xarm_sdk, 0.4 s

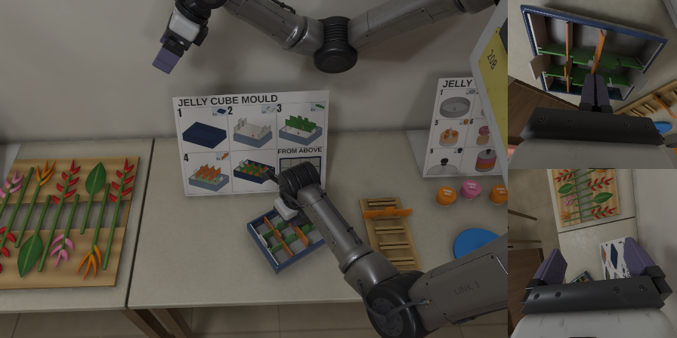R 672 -174 459, 57 24 -78, 17 -97 -17, 94. L 363 -9 98, 1 -1 -100, -77 -64 0, 2. Base. Camera 383 464 960, 10 -58 -81, -99 -14 -2
right.set_servo_cartesian([672.2, -174.3, 459.1, -167.9, -36.6, 2.9])
right.set_gripper_position(850)
left.set_servo_cartesian([363.2, -9.1, 97.6, -180.0, -0.4, -50.3])
left.set_gripper_position(15)
base.move(0.0, 0.0, 0.0)

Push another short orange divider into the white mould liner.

right.set_servo_cartesian([672.3, -174.4, 459.2, -167.9, -36.6, 2.9])
left.set_servo_cartesian([363.3, -9.1, 81.3, -180.0, -0.5, -50.3])
left.set_gripper_position(4)
base.move(0.2, 0.0, 0.0)
